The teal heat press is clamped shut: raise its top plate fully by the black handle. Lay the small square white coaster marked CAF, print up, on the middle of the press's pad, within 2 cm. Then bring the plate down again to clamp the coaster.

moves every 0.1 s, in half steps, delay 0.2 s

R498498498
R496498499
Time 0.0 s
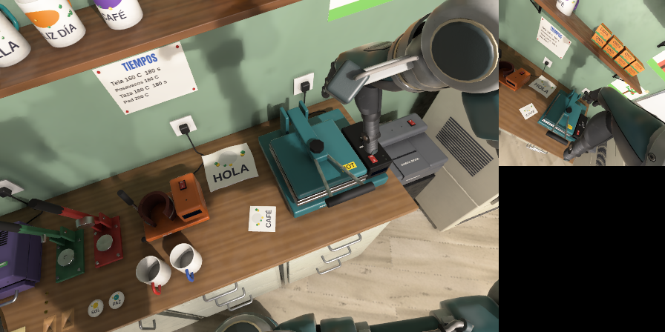C558 R527583320501600500468500595096t515488623i521606624m504606625r487607622l472604602e569592252

R492498503502500500500
R490498510
R485498517504502501500
R477500522506502501500e498508523
R470500527511502502500e497512529
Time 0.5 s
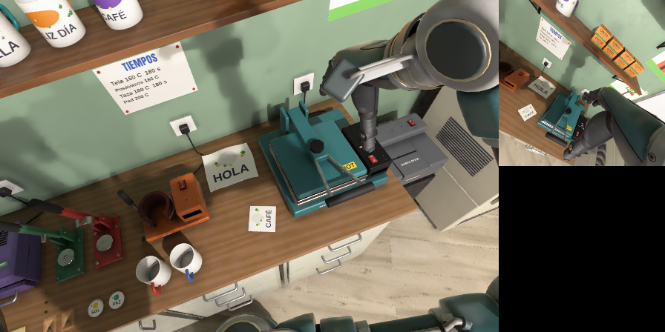C558 R526583322500600502468499595096t515488623i521606624m504606625r487607622l472604602e569592254

R466500536513502502500e496516535
R462500541513502504500e495518539
R457502544515502508500e493526544
R451500545518502511500e492532546
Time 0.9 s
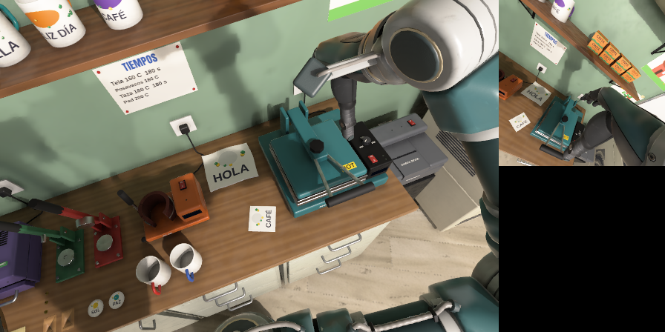C558 R519583330499600510469490595096t515488623i521606624m504606625r487607622l472604602e568595261

R449500547518502513500e488536549
R448500550519504517500e486544551
R450498549522506523500e483556558
R451496547525506526500
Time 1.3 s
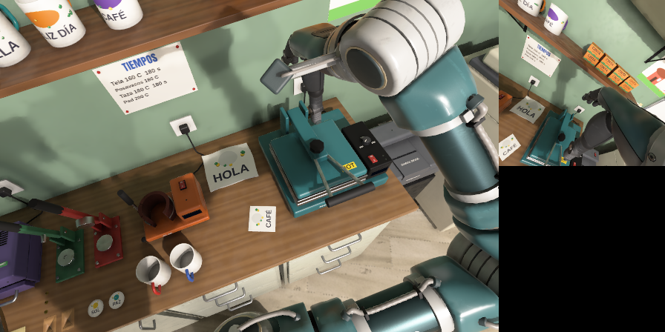C558 R509584341490597523473475593096t515488623i521606624m504606625r487607622l472604602e566601270

R457496544525508530500
R465496543524510536500e484570523
R480498536523512539500e495566495
R496496525525516542500e484586501
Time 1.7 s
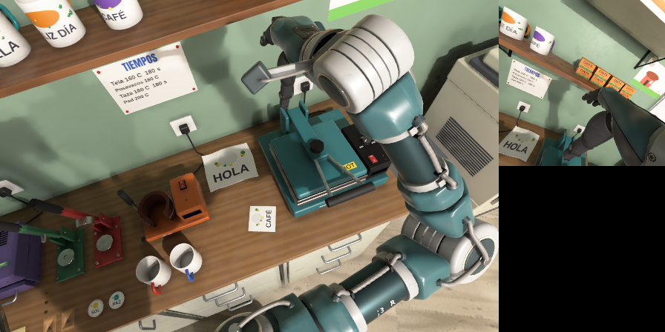C558 R500583352471587540485454588096t515488623i521606624m504606625r487607622l472604602e561616281

R512500524526520546500e476608500
R534504521526524548500e471608485
R557508511526528548500e470612469
R579512497526532546500e470608452
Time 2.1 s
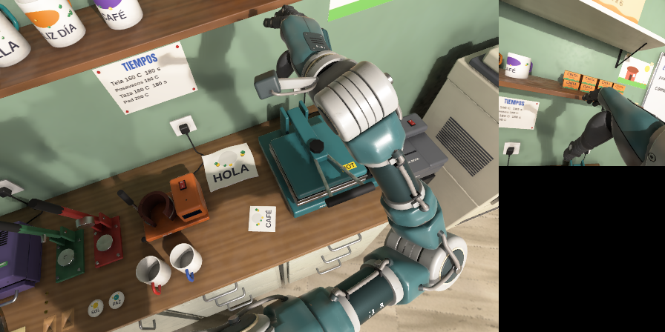C558 R502582359452564561515438577096t515488623i521606624m504606625r487607622l472604602e557636280

R593514484527534542500e473600436
R580506480532524533500e480578428
R529488489537502514500e496540442
R472470505536482498500e511502470
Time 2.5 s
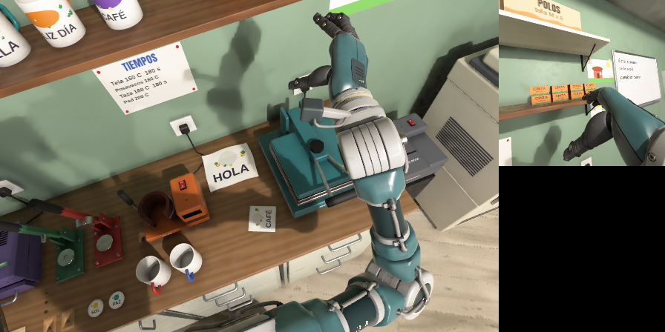C558 R519583358452533581549434556096t515488623i521606624m504606625r487607622l472604602e552656268

R447460513535472494500e518480489
R457462511536474496500e517480491
R487474506537484502500e513490484
R524486500538496508500e509500470
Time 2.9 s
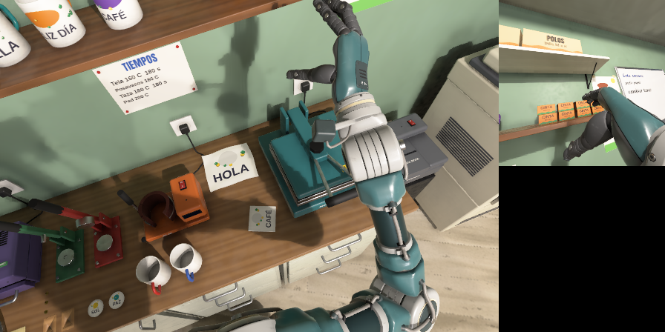C558 R512576359439513579540419544096t515488623i521606624m504606625r487607622l472604602e554654264

R555500489538504508500e505510457
R569512478538510506500e503516445
R572524468535512502500e500516439
R562532457534510494500e501512437
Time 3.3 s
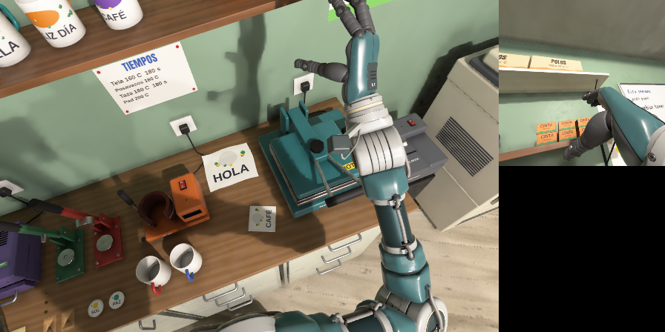C558 R522574358440488579544412520096t515488623i521606624m504606625r487607622l472604602e555656256

R554540450531508489500e501508437
R544544446526504485500e501504437
R533548442523500482500e500500439
R524552439521498478500e500496441
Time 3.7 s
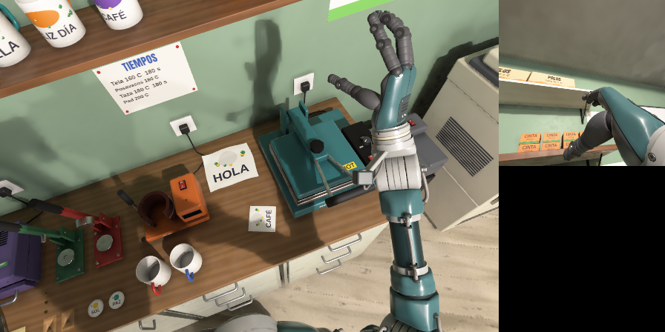C558 R535582348444475579538408498096t515488623i521606624m504606625r487607622l472604602e555658242

R518554438516496477500e500492443
R514556437514494475500e501490447
R510562439509494472500e499488449
R509572444501494471500e499486447
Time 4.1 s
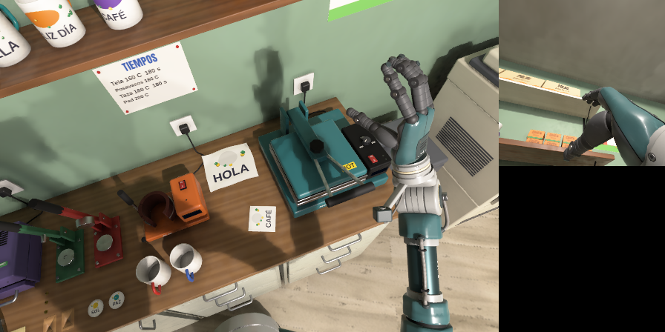C558 R539594335438475574523404486096t515488623i521606624m504606625r487607622l472604602e554658229

R514590449493496471500e497484446
R521612458483502470500e495482444
R529628471473510474500
R535636478468516477500
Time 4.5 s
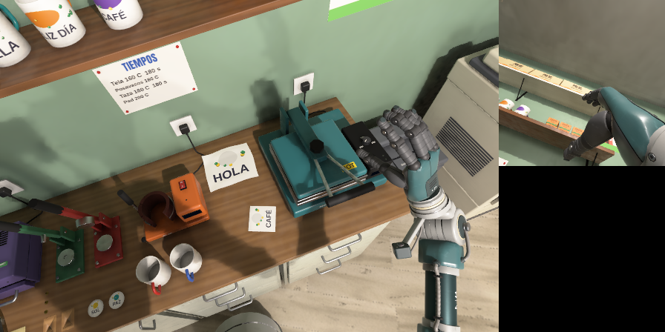C558 R543614324433492574502400491096t515488623i521606624m504606625r487607622l472604602e553655217

R537636481466518479500
R537628479466518481500
R533612478469518483500
R529594477473516484500
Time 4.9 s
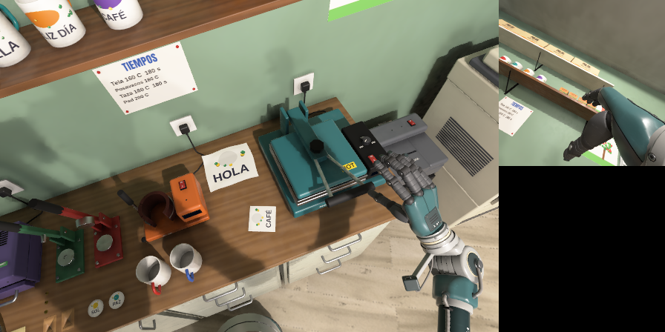C558 R552644320444519580488402515096t515488623i521606624m504606625r487607622l472604602e550651206

R521572478480512489500
R513548484486508492500
R505526493491504495500
hold
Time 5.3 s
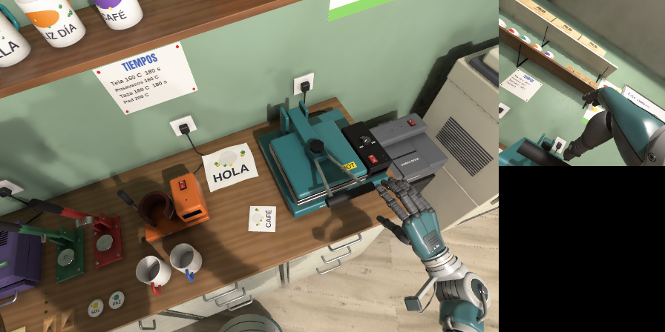C558 R557661315454536581482407531096t515488623i521606624m504606625r487607622l472604602e549649201

hold
hold
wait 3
R494498503
hold
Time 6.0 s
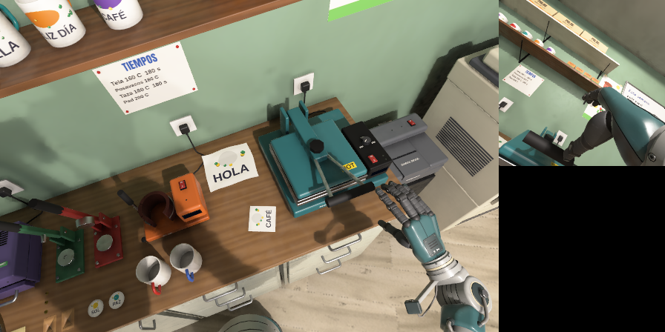C558 R558662315454537581482407533096t515488623i521606624m504606625r487607622l472604602e549648200

hold
hold
R483520505504506501500t500504501i500497501m500496500r500496500l500497502e468548505
R469544511511512504500t500509501i500491501m500490500r500491500l500493504e444580507
R465568520515518506500t500510501i500489501m500488500r500488500l500491504e436588519
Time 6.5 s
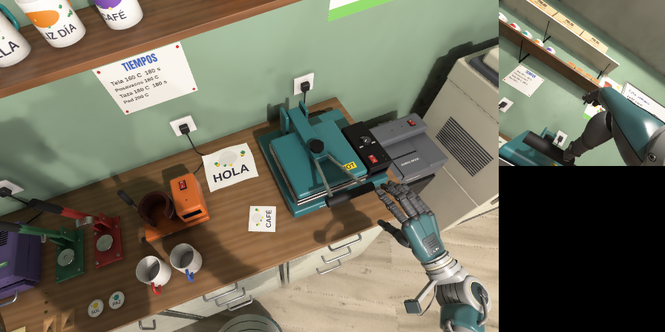C558 R557662315454537581482407532096t515488623i521606624m504606625r487607622l472604602e546652200

R471582529515518506500t500513500i500488500m500488500r500488500l501491504e439584535
R471582545515516508500t500512500i500489500m500488500r500488500l501492503e452574551
R470572562511514506500t500512500i500489500m500488500r500488500l500491502e466560563
R471550570507510503500t500502500i500494500m500493500r500493500e482542562
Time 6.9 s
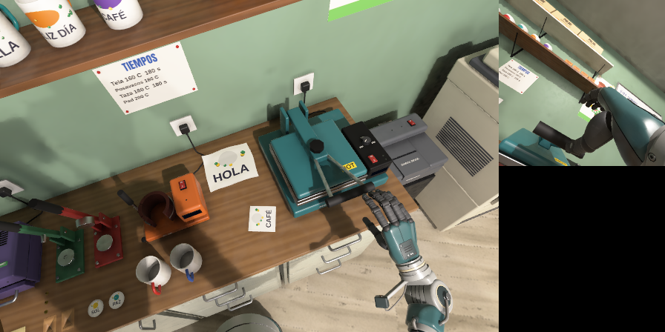C558 R551677320463526589490403523074t515502624i521591626m504592625r488592622l472594607e534669207

R473528568t500512500i500496500m500498500r500495500l500494500e495528556
R479514554t500502500m500498500r500498500l500498500e502518546
R484508539t500504500i500495500m500496500r500496500l500496500e502512534
R491504520t500507499i500495499e501504520
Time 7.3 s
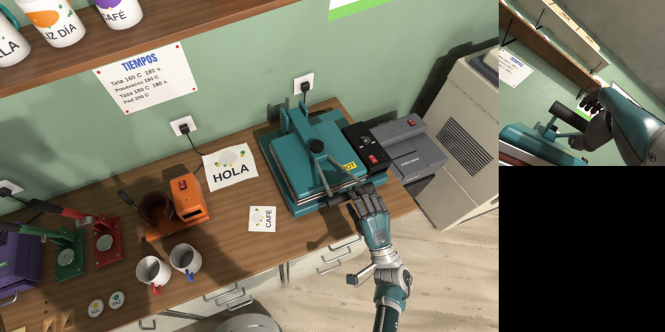C558 R546686335468520593493402519055t515513625i521583626m504583625r488582622l473584609e531677218

R495500505t501524496i500488499m500493499r500498500e501500508
Rt500503500i500498500m500498500e503500504
Rt500493501i500503501m500501500
hold
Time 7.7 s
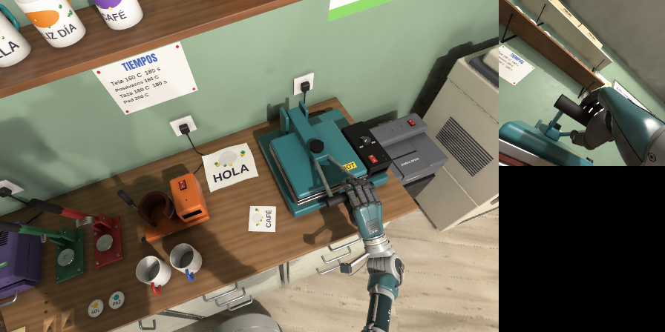C558 R544686339468521592493402519033t516527623i521574625m504577625r488579622l472581609e531677221

Rm500501500
R500500498
Rt500499500
hold
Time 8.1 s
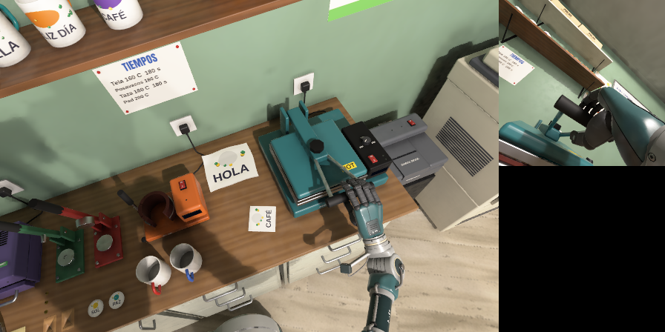C558 R544686339468521593493402519048t515516625i521579626m504579625r488579622l472581609e531677220

hold
Rt500505500i500494500m500495500r500495500l500494500
hold
Rt500505500i500494500m500495500r500495500l500494500
Rt500504500i500493500m500495500r500495500l500494500
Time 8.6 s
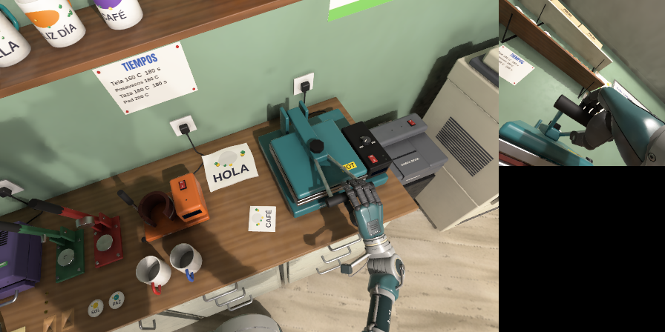C558 R545686338468521593493402519041t515519625i521574626m504575625r488576622l472576609e531677220

Rt500504500i500493500m500495500r500495500l500494500
Rt500504500i500493499m500495500r500495500l500494500
Rt500505500i500493499m500495500r500495500l500495500
Rt500505500i500494500m500495500r500495500l500495500
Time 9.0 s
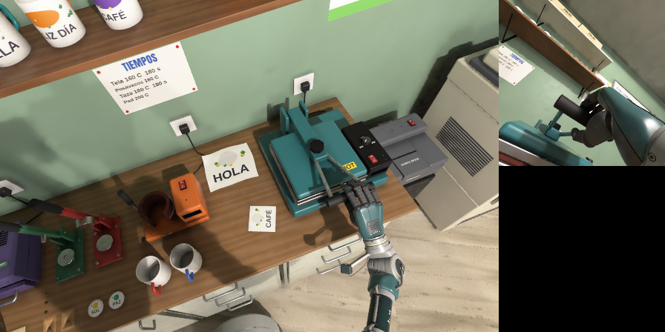C558 R545686338468521592493402519029t515523625i521566626m504569625r488570622l472569609e531677220

Rt500505500m500495500r500495500l500495500
Rt500505500i500495500m500495500r500495500l501500500
Rt500505500i500494500m500495500r500495500l501501500
Rt500505500i500494500m500495500r500495500
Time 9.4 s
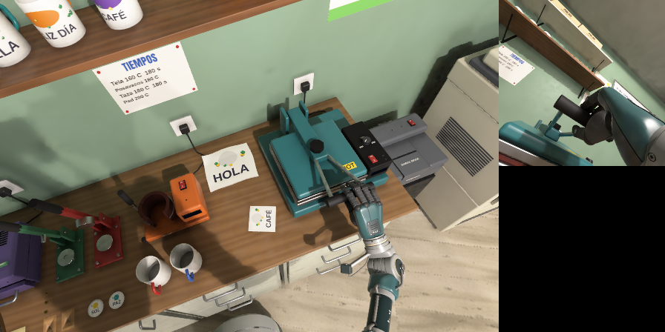C558 R545686338468521593493402519017t515529625i521560626m504563625r488563622l472566609e531677220

Rt499505500i500499500m500495500r500495500
R498500498t499506500m500495500r500495500
Rt500500499i500499499m500495500r500499500
Rt500500499m500495500
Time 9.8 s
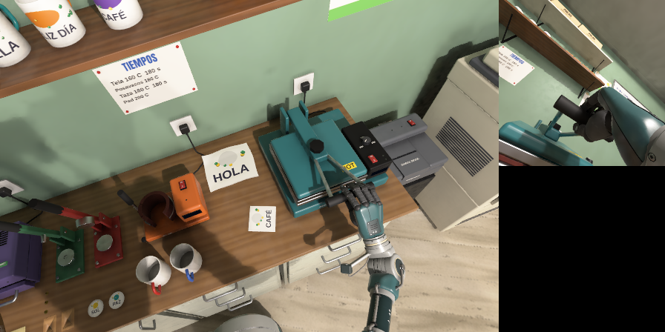C558 R545686338468521592493402519009t515533625i521559626m504557625r488559622l473567609e531677220

Rt500504499i500496499m500500499r500498499
Rt501517495i499491497m500498498r500497499
Rt503529489i499485494m500495497r500495498l500499500
Rt504535484i499481492m500492496r501494498l500498500
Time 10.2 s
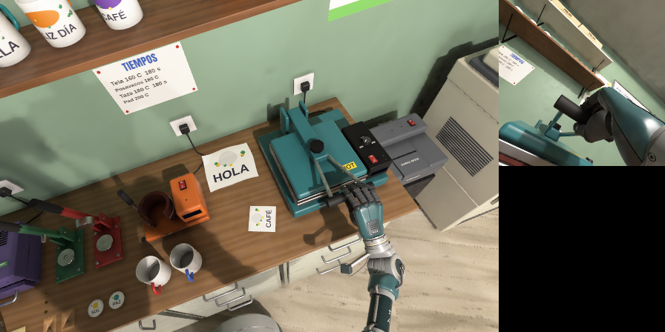C558 R545686339468521592493402519006t515535624i521558626m504554625r487558622l473567609e531677220

Rt504532485r501494498
Rr501494498l500497500
hold
Rl500496499
hold
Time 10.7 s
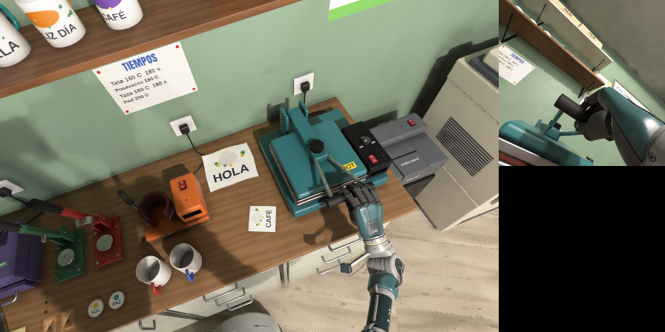C558 R545687339468521592493402520001t516538624i523556625m504552624r488557622l473567609e531677221

Re487510506
R497496494500500500500e462526515
Re443538524
Re436540531
Rt503530486m501496498l501497500e435536537
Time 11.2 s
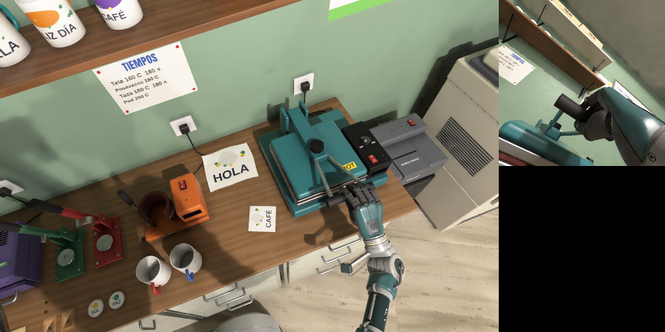C558 R545687339468521592493402520000t516538624i523556625m504551624r488556622l473566609e524682223

R497496492e436532543
Re436530552
R495498493e437526557
Re440520563
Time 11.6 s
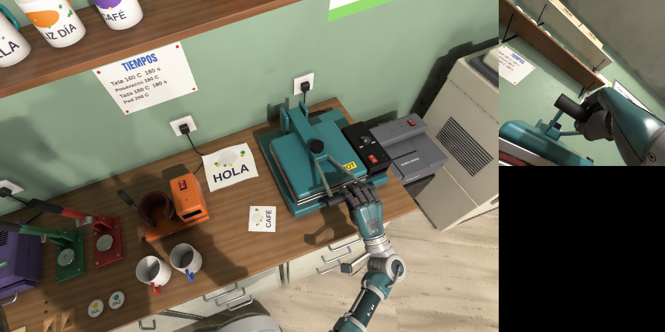C558 R545687339468521592492402520001t516538624i523556625m504552624r488556622l473567609e510689232

Re445514568
R493498493e448508574
Re453502579
R493498493500498502500e458496584
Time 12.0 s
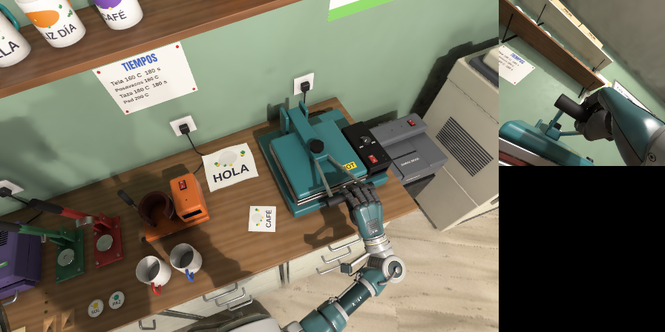C558 R545686339468521592492402520000t515538624i523556625m504552624r488557622l473567609e498692246

Re464490587
R491496493e472486574
R488482500496500499500e484492535
R487464506491500497500e493498509
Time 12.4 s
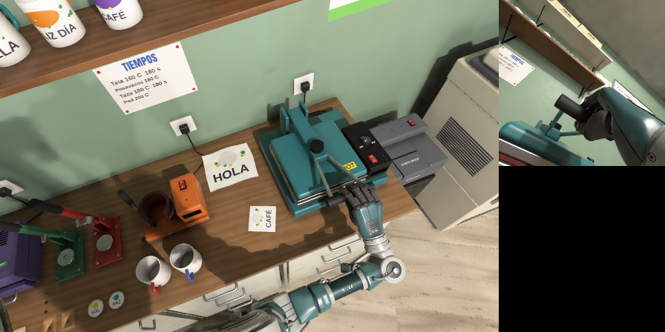C558 R545686339468521592493402520000t515538623i523556625m504551624r488556622l473567609e490690263

R486438511489500494500m500498499r500495498l502496499e497498505
R483418517488498492500t505533485m500497498r500497499l500498500e502496510
R482406523485498492500e508496513
R479398532483498493500e517494517
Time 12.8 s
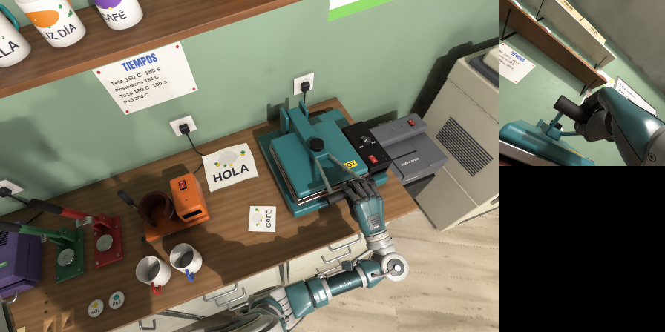C558 R545678341469530590491405528000t514536624i522552624m504550623r487554621l473565609e489690263

R476390541480500491500e527490526
R474388547480500489500e536486534
R471390554480498489500e546482543
R470396560480498491500
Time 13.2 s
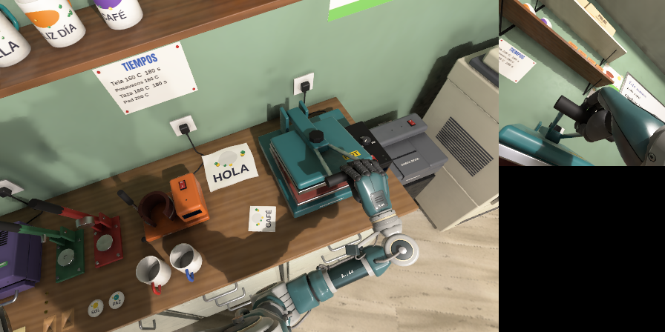C558 R543660346471545584486411543000t514536624i522552624m504549622r488554621l473565609e493689267

R467400567480500491500
R463404571478500492500
R462410575478498490500e555450574
R461414580478498490500e547440585
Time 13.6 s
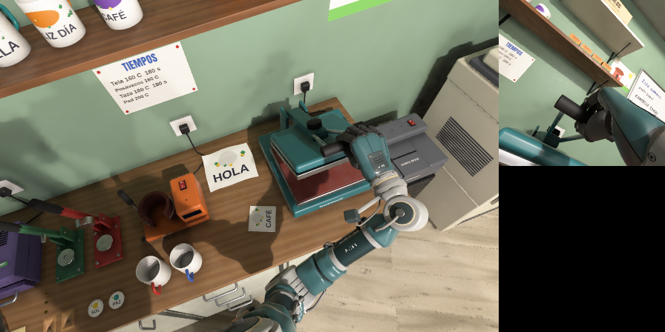C558 R539641357474560575481420557000t514537623i522552624m504548622r488553621l473564609e504684276

R460420584478498492500e546434579
R460426586478498492500r500498499l500498499e549430571
R458432588478500490500
R456438589478500490500
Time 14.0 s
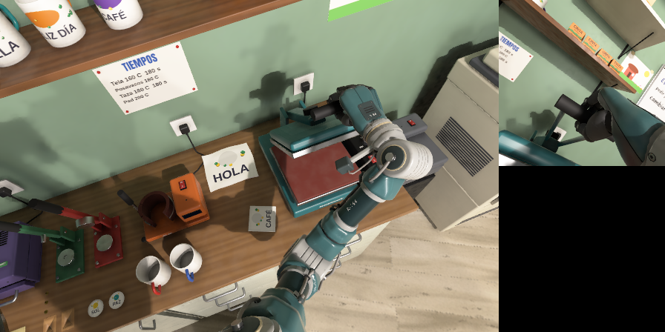C558 R534626372477573564476432569000t515538623i522552624m504548621r488552620l473564609e514671292

R458448584480498491500
R460458576485498492500
R462466565487500494500
R467474556489500494500
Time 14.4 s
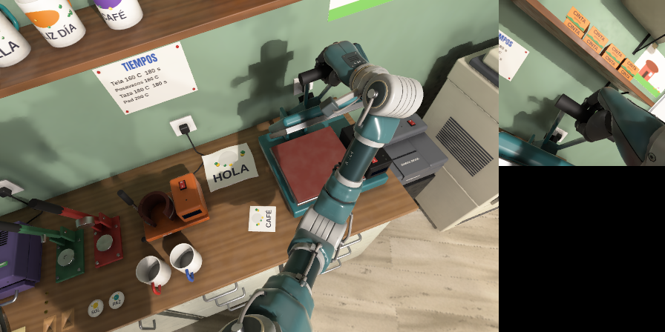C558 R528616387481583552473445579000t515539623i522552624m504548621r488552620l472563609e520655304

R471480544491498495500
R475486533495498497500
hold
hold
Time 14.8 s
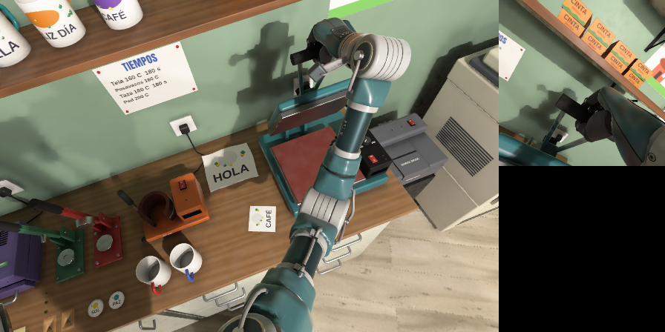C558 R526613395484587546472451583000t515538623i522551623m504547621r488551620l472563609e521647309

R485496509t504528488i498489495
R485496507t502513496i499495498
R485496507t500499500i500500501m500501500l500501500
Ri500501500r500501500
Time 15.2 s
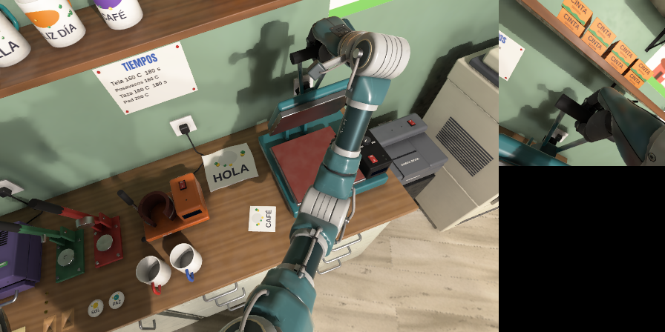C558 R526613395484587547472451582000t514537623i522552624m504547621r488551620l472563609e521647309

R489498504t501501499i500502500m500503500r500503500l500503500
Rt502503499i500503500m500503500r500504500l500503500
Rt502503499i501505500m500504500r500505500l500504500
Rt503495500i500513501m500515503r500510501l500509500
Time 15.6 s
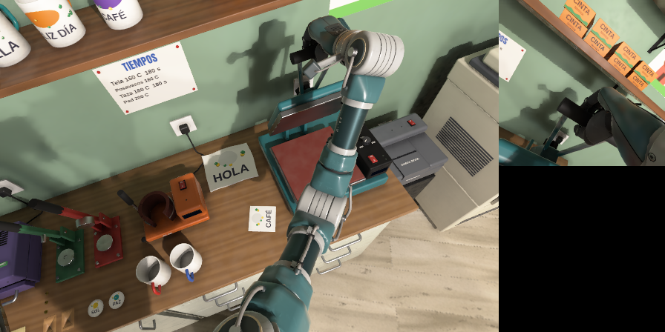C558 R524613396484587546471451582007t513530624i522553624m504550621r488554620l472565609e520647309

Rt503487500i500518501m500519503r500515501l500514501
Rt503484500i499516501m500516503r500512501
Rt500490501m500512502r500512501l500505500
Rt499499501l500499500
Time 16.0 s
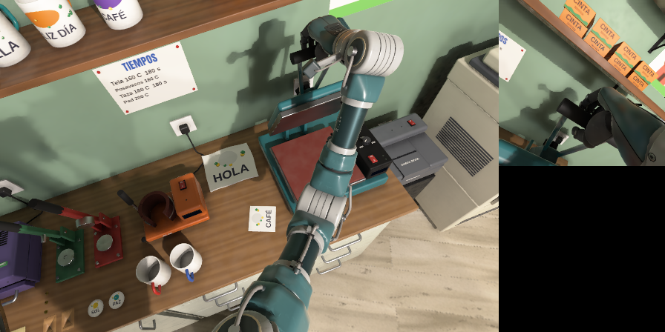C558 R523613397484587546471451582035t516519624i522571625m504568624r488568621l472579610e520647309

Ri499502500
Rr500502500
R499496494
R499496492
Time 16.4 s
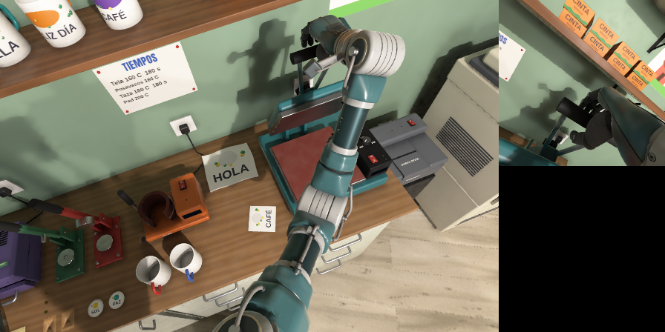C558 R524613396484587546471451582042t515518625i521575625m504575626r488575621l472578610e521647309

hold
hold
hold
hold
